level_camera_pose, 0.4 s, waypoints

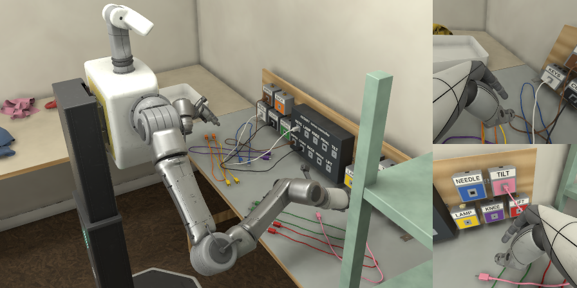R 345 1001 1256, 5 77 63, 100 0 -7, 13, tips 15 30 135, 17 71 135, 7 47 80, -11 43 71. L -43 994 1844, 69 71 13, 19 0 -98, 13, tips 15 -30 134, 16 -71 136, 7 -47 80, -11 -43 71. Base. Camera 1916, -2 52 86, 100 4 0
R586750564505577563600500493013t500500500i500500500m500500500r500500500 L489749711569571513519500402013t500500500i500500500m500500500r500500500 B500500500

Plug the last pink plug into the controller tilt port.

R582763566486576563597500522013
